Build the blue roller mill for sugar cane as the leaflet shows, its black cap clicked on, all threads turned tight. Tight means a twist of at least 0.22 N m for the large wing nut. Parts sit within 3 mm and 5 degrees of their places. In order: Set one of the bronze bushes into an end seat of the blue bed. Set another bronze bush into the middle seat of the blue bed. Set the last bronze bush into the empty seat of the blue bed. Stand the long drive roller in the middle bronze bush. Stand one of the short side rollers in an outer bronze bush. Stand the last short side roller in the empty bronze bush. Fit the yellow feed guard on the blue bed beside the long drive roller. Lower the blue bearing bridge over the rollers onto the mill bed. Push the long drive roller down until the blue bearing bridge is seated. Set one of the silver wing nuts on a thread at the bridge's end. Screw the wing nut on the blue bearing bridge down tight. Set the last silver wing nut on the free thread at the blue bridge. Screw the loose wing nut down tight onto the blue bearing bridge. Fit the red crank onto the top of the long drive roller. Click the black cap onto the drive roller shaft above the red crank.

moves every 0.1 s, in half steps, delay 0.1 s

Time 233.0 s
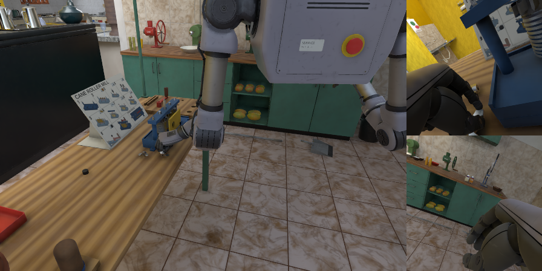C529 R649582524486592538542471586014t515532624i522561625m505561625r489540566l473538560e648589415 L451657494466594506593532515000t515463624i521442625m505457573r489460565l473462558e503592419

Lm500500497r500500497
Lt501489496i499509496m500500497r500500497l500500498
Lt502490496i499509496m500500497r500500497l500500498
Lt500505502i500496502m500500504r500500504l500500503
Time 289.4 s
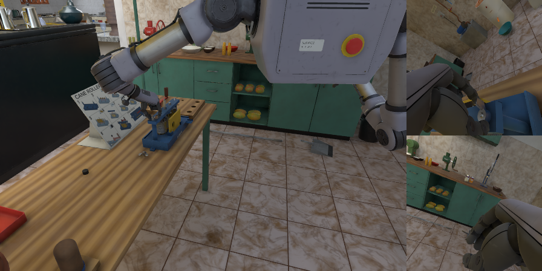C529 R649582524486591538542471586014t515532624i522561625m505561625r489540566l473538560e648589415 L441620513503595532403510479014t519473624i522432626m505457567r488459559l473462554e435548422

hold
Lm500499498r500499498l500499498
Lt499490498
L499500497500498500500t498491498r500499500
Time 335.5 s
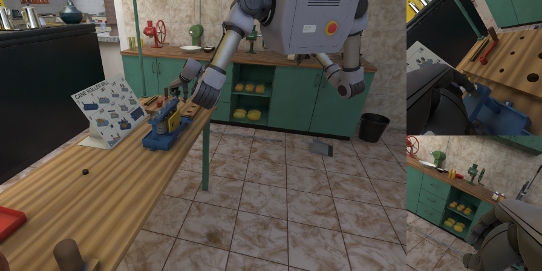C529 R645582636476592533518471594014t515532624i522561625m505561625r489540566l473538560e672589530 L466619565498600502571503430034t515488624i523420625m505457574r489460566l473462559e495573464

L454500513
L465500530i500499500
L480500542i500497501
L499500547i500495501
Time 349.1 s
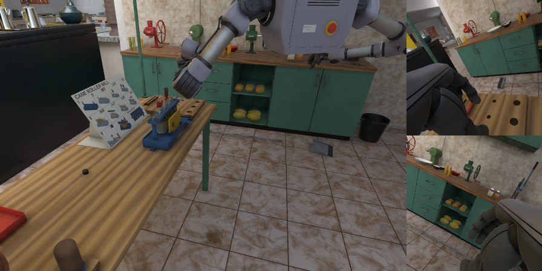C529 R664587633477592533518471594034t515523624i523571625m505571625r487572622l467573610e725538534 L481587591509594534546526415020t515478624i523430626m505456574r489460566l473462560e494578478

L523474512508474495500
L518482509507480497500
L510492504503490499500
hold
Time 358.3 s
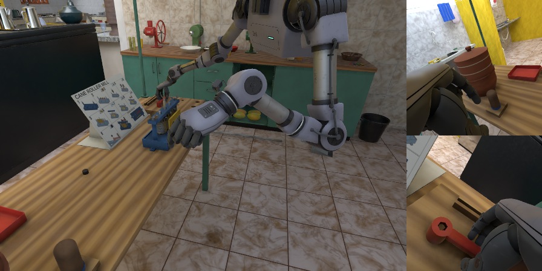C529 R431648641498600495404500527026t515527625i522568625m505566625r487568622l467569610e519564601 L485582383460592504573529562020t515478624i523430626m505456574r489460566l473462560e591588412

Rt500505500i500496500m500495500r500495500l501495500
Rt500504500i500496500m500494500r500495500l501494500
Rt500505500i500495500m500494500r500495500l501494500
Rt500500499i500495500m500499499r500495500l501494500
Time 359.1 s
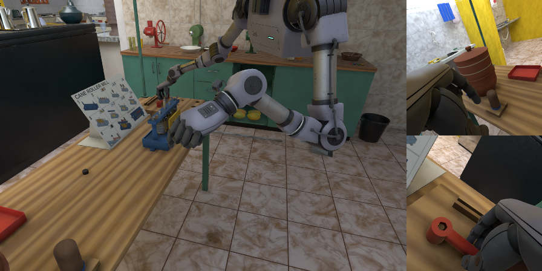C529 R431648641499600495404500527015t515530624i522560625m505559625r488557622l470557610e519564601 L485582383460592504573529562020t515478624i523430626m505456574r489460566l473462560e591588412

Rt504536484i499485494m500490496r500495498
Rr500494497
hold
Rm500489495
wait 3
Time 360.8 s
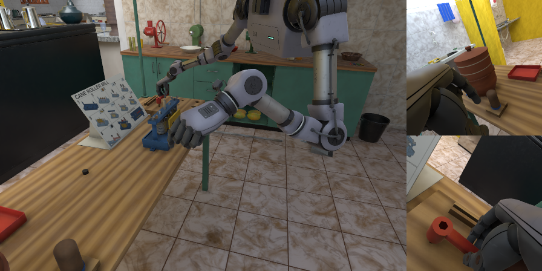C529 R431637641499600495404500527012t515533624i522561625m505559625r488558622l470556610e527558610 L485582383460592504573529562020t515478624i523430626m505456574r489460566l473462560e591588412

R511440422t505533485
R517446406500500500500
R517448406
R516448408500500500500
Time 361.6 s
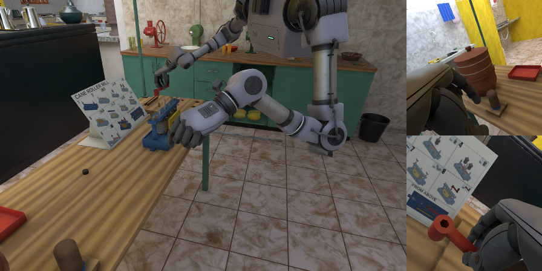C529 R437614605499600498404500527012t516533624i522561625m505559625r488557622l470556610e536538623 L485582383460592504573529562020t515478624i523430626m505456574r489460566l473462560e591588412

R516446408t503533485i499484493m500488494r500495498
R517450409501500498500
R521452407
R528460404501498498500
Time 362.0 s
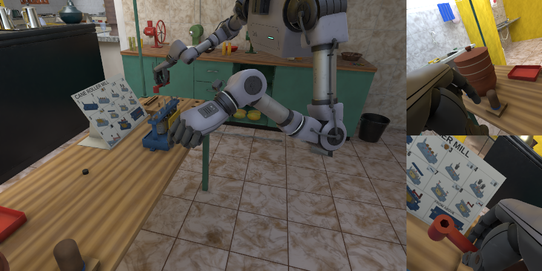C529 R441602584499600498404500528012t516533624i522561625m505559625r488557622l470556610e537546620 L485582383460592504572529563020t515478624i523430626m505456574r489460566l473462560e591588413

R534466405503498499500
R539478409
R539488420501500498500
R535494437
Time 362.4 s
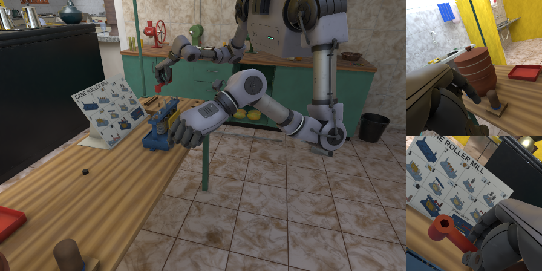C529 R448597567499600499404500527012t516533624i522561625m505559625r488557622l470556610e543576595 L485582383460592504572529563020t515478624i523430626m505456574r489460566l473462560e591588413

R528498452501500498500
R516500475
Rt502533485i499484494
hold
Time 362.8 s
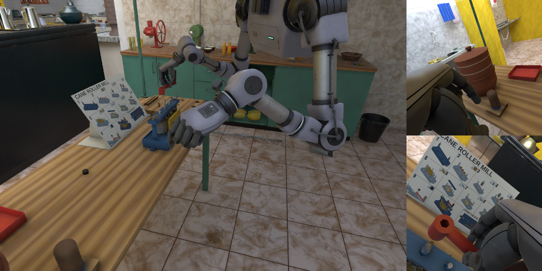C529 R453597559500600500404500527012t516533624i522561625m505559625r488557622l470556610e545585579 L485582383460592504572529562020t515478624i523430626m505456574r489460566l473462560e591588413

hold
hold
hold
R498500499
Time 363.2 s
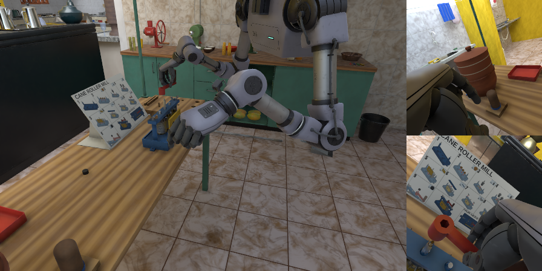C529 R453597559500600500404500527012t516533624i522561625m505559625r488557622l470556610e545585580 L485582383460592504573529562020t515478624i523430626m505456574r489460566l473462560e591588412

hold
hold
R500500500
hold
hold
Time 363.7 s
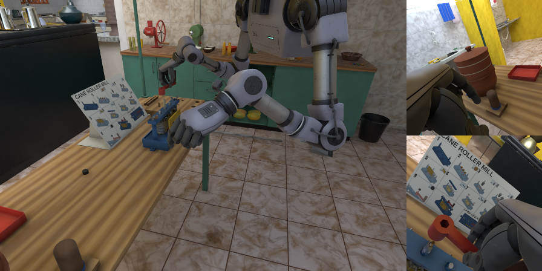C529 R453597559500600500404500527012t516533624i522561625m505559625r488557622l470556610e545585579 L485582383460592504573529562020t515478624i523430626m505456574r489460566l473462560e591588412

R502500501
R503504502503498499500
R504506500t502532486m500487493
R504506500504498498500
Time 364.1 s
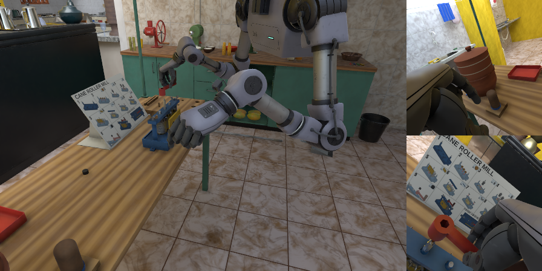C529 R453598559501600501403500526012t516533624i522561625m505559625r488557622l470556610e546585579 L485582383460592504573529562020t515478624i523430626m505456574r489460566l473462560e591588412

R506506502504498498500
R506506502503498499500
R506508502503498499500
R504508500503498499500
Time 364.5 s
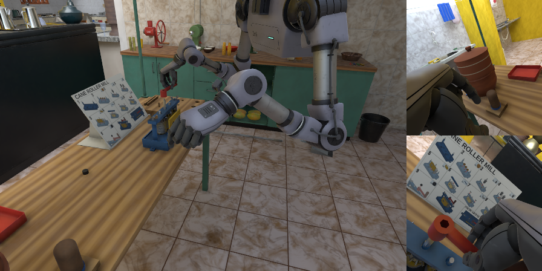C529 R455600559502600503403501525012t515533624i522561625m505559625r488557622l470556610e548586577 L485582383460592504573529562020t515478624i523430626m505456574r489460566l473462560e591588412

R503506502503498499500
R502502501
R500502500
R500504500
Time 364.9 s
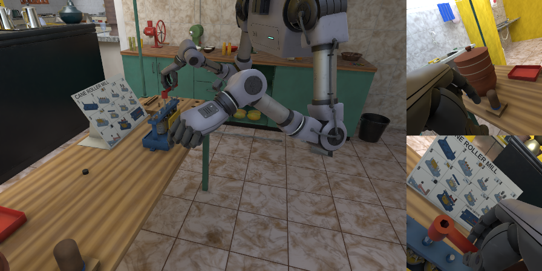C529 R455601560502600504403501524012t515533624i522561625m505559625r488557622l470556610e549586577 L485582383460592504573529562020t515478624i523430626m505456574r489460566l473462560e591588412

R500508500
R500510500
R500510500
R500508500
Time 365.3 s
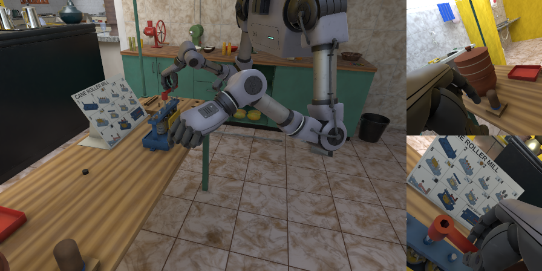C529 R455603559502600504403501524012t515533624i522561625m505559625r488557622l470556610e550586576 L485582383460592504573529562020t515478624i523430626m505456574r489460566l473462560e591588412

R500508500
R500508500
R500510500
R499510502
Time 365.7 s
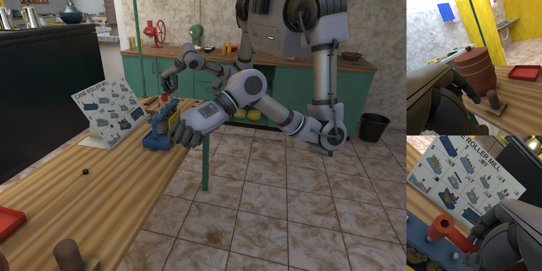C529 R455605559502600504403501524012t515533624i522561625m505559625r488557622l470556610e551587575 L485582383460592504573529562020t515478624i523430626m505456574r489460566l473462560e591588412

R500510500
R500510500
R500508500
hold
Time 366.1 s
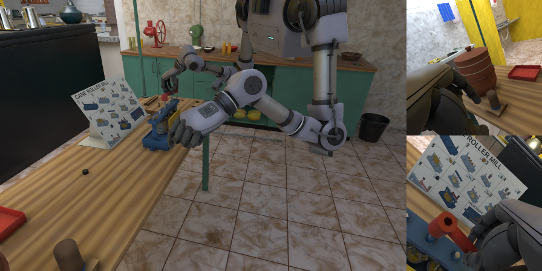C529 R455608560502600504403501524012t515533624i522561625m505559625r489555621l470556610e552587575 L485582383460592504573529562020t515478624i523430626m505456574r489460566l473462560e591588412

R501500498
hold
Rt502532486m500486492r500499500
R501494498
R499486497
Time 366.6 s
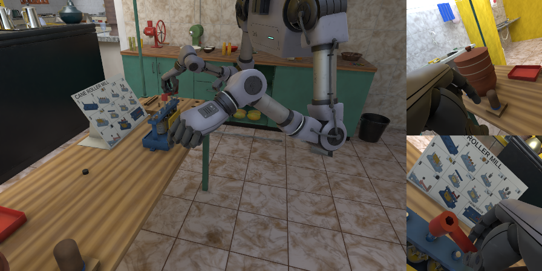C529 R455608560502600504403501524012t515533624i522561625m505559625r489554621l470556610e552587575 L485582383460592504573529562020t515478624i523430626m505456574r489460566l473462560e591588412

R499480497
R498478499
R500478500
R498478499
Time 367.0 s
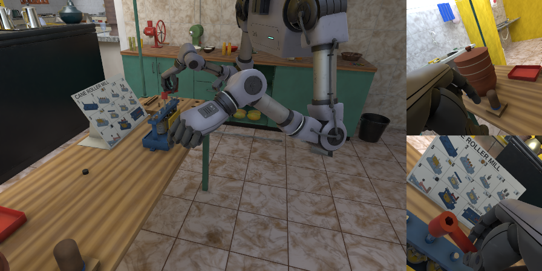C529 R455604559502600504403501524012t514533624i522561625m505559625r489555621l470556610e550587575 L485582383460592504573529562020t515478624i523430626m505456574r489460566l473462560e591588412

R498476499
R498478499
R500482500
hold
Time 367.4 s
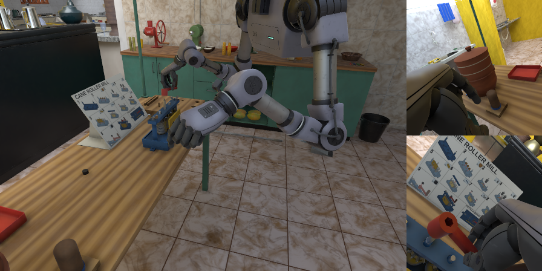C529 R455600559502600504403501524012t514533624i522561625m505559625r489555621l470556610e548587576 L485582383460592504573529562020t515478624i523430626m505456574r489460566l473462560e591588412

hold
hold
R498498499508502498500
R498498496518504497500
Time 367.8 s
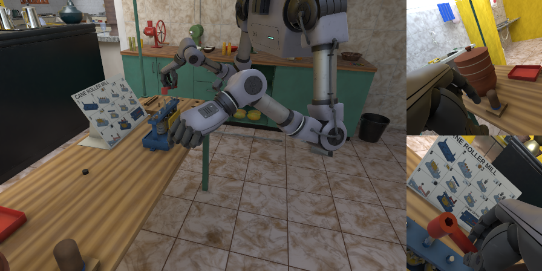C529 R455599559502600505403501524012t514533624i522561625m505559625r489555621l470556610e547587574 L485582383460592504573529562020t515478624i523430626m505456574r489460566l473462560e591588412

R498500492525504497500
R498500492525504497500t504532486i499485494m500484491
R498498496523502498500
R498498499518502497500
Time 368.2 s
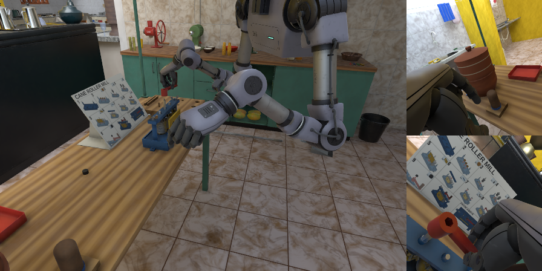C529 R455599558504598520404498527012t514533624i522561625m505559625r489555621l470556610e545592554 L485582383460592504572529563020t515478624i523430626m505456574r489460566l473462560e591588413

hold
R501500498
R500498500
hold
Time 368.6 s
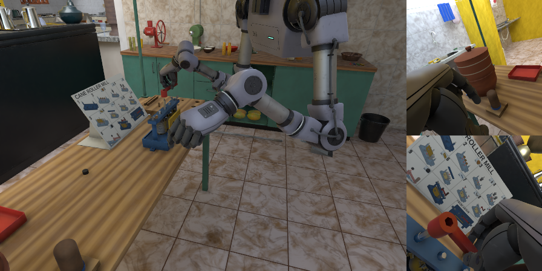C529 R455599559505596526404498527012t515533624i522561625m505559625r489555621l470556610e545592550 L485582383460592504573529562020t515478624i523430626m505456574r489460566l473462560e591588412

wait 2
R500500500
R499506502
R501510503
R501510503
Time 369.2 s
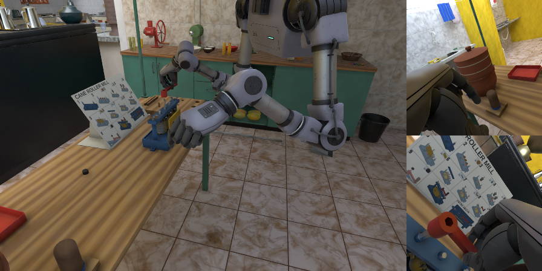C529 R455600559505596526404498527012t515533624i522561625m505559625r489555621l470556610e546592551 L485582383460592504573529562020t515478624i523430626m505456574r489460566l473462560e591588412

R502510501
R500510500502500501500
R500510500
R498510499
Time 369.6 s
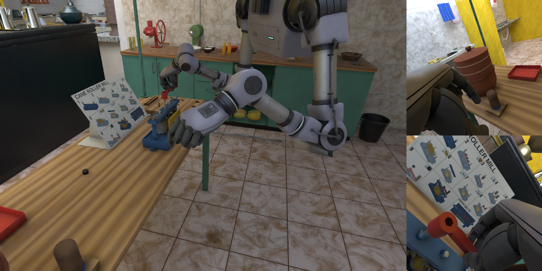C529 R455603559505596527404497527012t515533624i522561625m505559625r489555621l470556610e548592551 L485582383460592504573529562020t515478624i523430626m505456574r489460566l473462560e591588412

R498510499
R500510500
R502510501
R500510500t505532486m500483490r500499500
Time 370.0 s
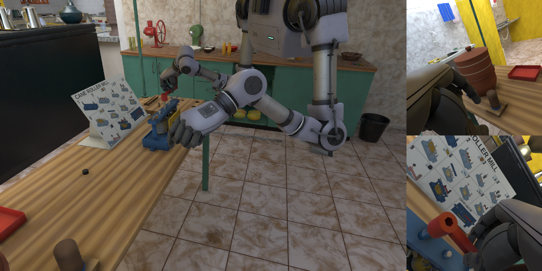C529 R455605559505596527404497527012t515533624i522561625m505559625r489555621l470556610e549592551 L485582383460592504573529562020t515478624i523430626m505456574r489460566l473462560e591588412

R500510500
R500510500
R500508500
hold
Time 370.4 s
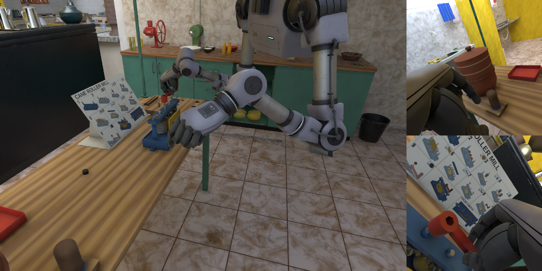C529 R455607559505596527404497527012t516533624i522561625m505559625r489554621l470556610e550592551 L485582383460592504573529562020t515478624i523430626m505456574r489460566l473462560e591588412

hold
hold
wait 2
R500496500
hold
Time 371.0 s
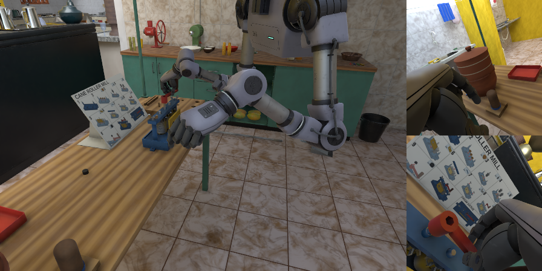C529 R455608559505596527404497527012t516533624i522561625m505559625r489554621l470556610e550592551 L485582383460592504573529562020t515478624i523430626m505456574r489460566l473462560e591588412

hold
hold
R500500500501500498500
R498502499504500498500
R498504499504500498500
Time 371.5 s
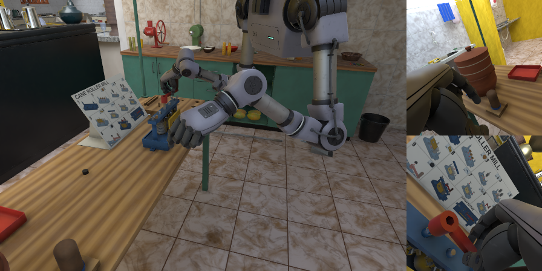C529 R455608559505596528404498527012t516533624i522561625m505559625r489554621l470556610e550592550 L485582383460592504573529562020t515478624i523430626m505456574r489460566l473462560e591588412

R500506500
R502510501503500499500
R500510500t503532487i499485495
R500510500t503531487i499486495r500497499
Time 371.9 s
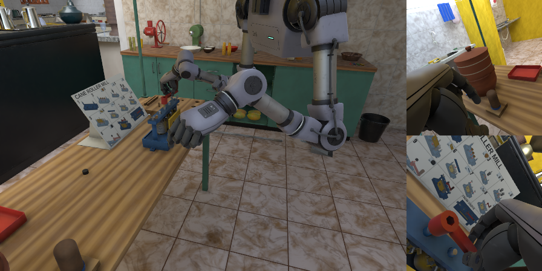C529 R455610559506595529404498527012t516533624i522561625m505559625r489554621l470556610e550593549 L485582383460592504573529562020t515478624i523430626m505456574r489460566l473462560e591588412

R499510502500500500500
R501510503
R500510500
R500510500
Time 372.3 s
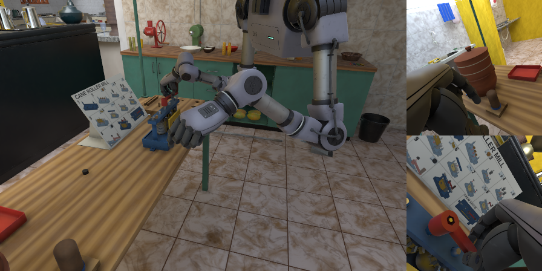C529 R455612559506596529404498527012t516533625i522561625m505559625r489554621l470556610e551592550 L485582383460592504573529562020t515478624i523430626m505456574r489460566l473462560e591588412

R500512500
hold
hold
R502500501
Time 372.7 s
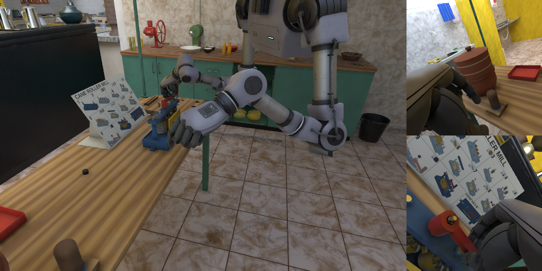C529 R455614559506596529404498527012t516533624i522561625m505559625r489554621l470556610e552592550 L485582383460592504573529562020t515478624i523430626m505456574r489460566l473462560e591588412

hold
hold
R496500502500490500500
R491500504500482500500
R490498505500476500500t502531487r500497499
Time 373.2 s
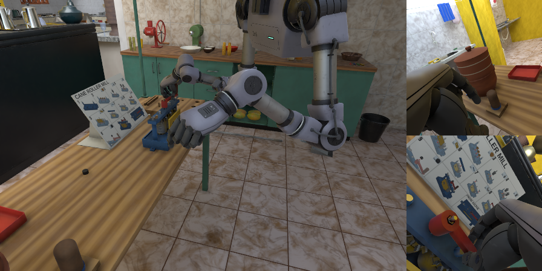C529 R454614559504596529402498519012t516533625i522561625m505559625r489554621l470556610e552592552 L485582383460592504573529562020t515478624i523430626m505456574r489460566l473462560e591588412

R489498502502476501500
R491500504502478501500
R493500503500484500500
R496500502500490500500
